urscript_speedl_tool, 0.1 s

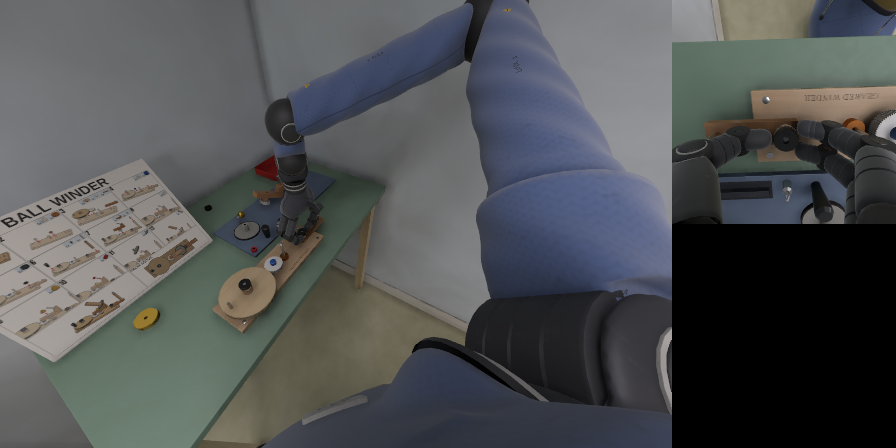R -110 538 498, 0 100 -1, -59 -1 -81, 28, tips 0 -26 158, 15 24 160, -15 24 160. Base. Camera 576, 0 70 71, 100 0 0

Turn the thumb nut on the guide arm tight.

speedl(in_tool([0.000, 0.000, 0.000, -0.04, 0.03, -1.83]), a=5)
rq_move(210)
set_thumb([0.000, 0.000, 0.000])
set_index([0.000, 0.000, 0.000])
set_middle([0.000, 0.000, 0.000])
set_base([0.000, 0.000, 0.00])
